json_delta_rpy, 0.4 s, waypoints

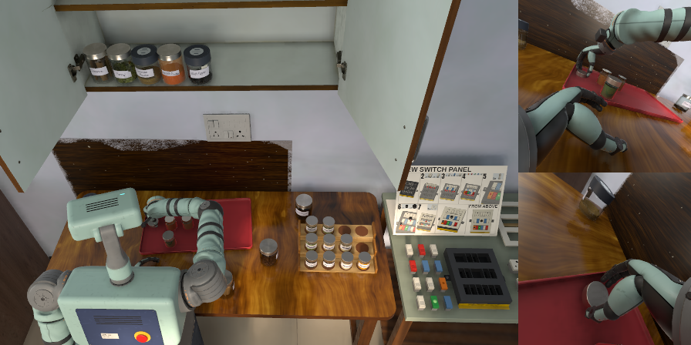R 584 101 746, 0 0 -100, 77 64 0, 49, tips 12 8 105, 18 69 105, 3 69 106. L 346 34 748, 24 -91 -34, -97 -26 0, 66, tips 13 0 104, 18 -78 106, 4 -78 106. Base. Camera -562 -459 2267, 68 5 -73, 3 -100 -4

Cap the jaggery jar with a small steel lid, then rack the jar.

{"right": {"position": {"x": 0.2, "y": 0.2, "z": -8.7}, "rotation": {"roll": 0.1, "pitch": -0.1, "yaw": 0.0}, "grip": 0.50, "thumb": {"thumb_x": 0.0, "thumb_y": 0.9, "thumb_z": 0.0}, "index": {"index_x": -1.0, "index_y": -2.9, "index_z": 0.0}, "middle": {"middle_x": 0.1, "middle_y": -9.0, "middle_z": 0.0}}, "left": {"position": {"x": 0.0, "y": -0.1, "z": 0.0}, "rotation": {"roll": 0.1, "pitch": 0.0, "yaw": 0.0}, "grip": 0.82, "thumb": {"thumb_x": -0.3, "thumb_y": 0.7, "thumb_z": 0.2}, "index": {"index_x": -0.1, "index_y": -0.9, "index_z": 0.4}, "middle": {"middle_x": 0.1, "middle_y": -0.2, "middle_z": 0.0}}}
